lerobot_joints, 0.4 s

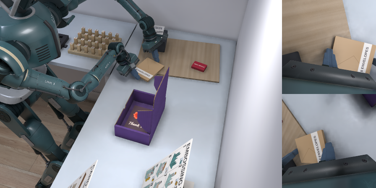R joints 51 -20 -75 68 21 -83 103, 439 224 23, 44 19 -88, -34 -87 -35, 0. L joints 88 71 -111 96 84 -46 8, 497 381 26, 34 -14 -93, -35 -94 1, 0. Torso joints 371. Base. Camera 812 -980 1170, -20 68 -71, 95 30 2
{"right_j1.pos": 51.4, "right_j2.pos": -20.0, "right_j3.pos": -74.9, "right_j4.pos": 67.8, "right_j5.pos": 21.4, "right_j6.pos": -82.8, "right_j7.pos": 103.4, "right_grip.pos": 0, "left_j1.pos": 88.4, "left_j2.pos": 70.7, "left_j3.pos": -111.2, "left_j4.pos": 96.4, "left_j5.pos": 84.5, "left_j6.pos": -46.1, "left_j7.pos": 7.7, "left_grip.pos": 0, "t1.pos": 370.9, "forward.pos": 0.0, "left.pos": 0.0, "turn_left.pos": 0.0}

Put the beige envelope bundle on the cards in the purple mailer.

{"right_j1.pos": 54.8, "right_j2.pos": -19.2, "right_j3.pos": -77.1, "right_j4.pos": 68.9, "right_j5.pos": 25.3, "right_j6.pos": -82.7, "right_j7.pos": 105.4, "right_grip.pos": 0, "left_j1.pos": 89.7, "left_j2.pos": 71.2, "left_j3.pos": -110.7, "left_j4.pos": 98.1, "left_j5.pos": 84.7, "left_j6.pos": -47.8, "left_j7.pos": 8.6, "left_grip.pos": 1, "t1.pos": 371.8, "forward.pos": 0.0, "left.pos": -0.2, "turn_left.pos": 0.0}
